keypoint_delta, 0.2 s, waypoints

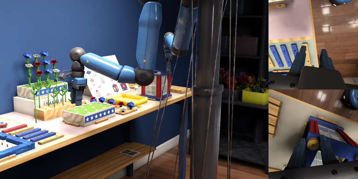R 239 389 2517, 0 100 0, -9 0 -100, 31. L -273 416 1678, -6 100 1, 60 4 -80, 33. Base. Camera 1425, 0 21 98, 100 0 0

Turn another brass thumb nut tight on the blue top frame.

R500499501475501495524501503 L500500500 B500500500
